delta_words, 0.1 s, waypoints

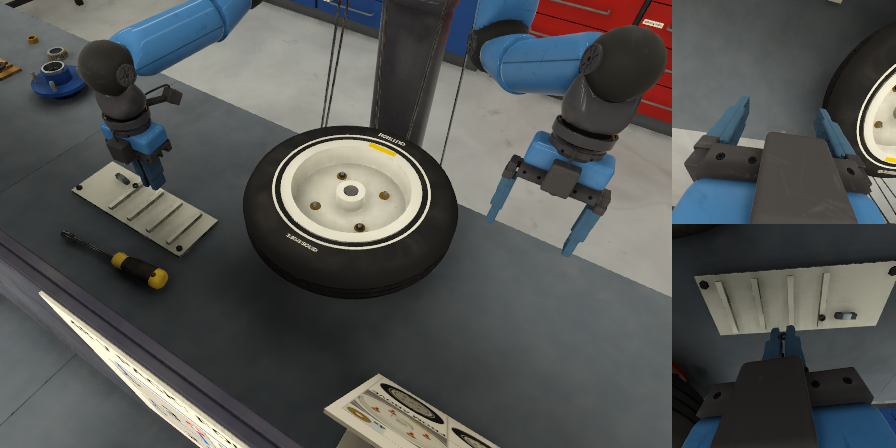R -318 572 569, -1 100 0, -90 -1 43, 9. L 279 455 374, -13 97 -21, -85 0 53, 94. Base. Camera 638, 2 77 64, 100 -3 0

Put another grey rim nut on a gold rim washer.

R right 100 up 90 near 10 ccw 49 close 9 L right 0 tipnear 1 open 1 B500500500
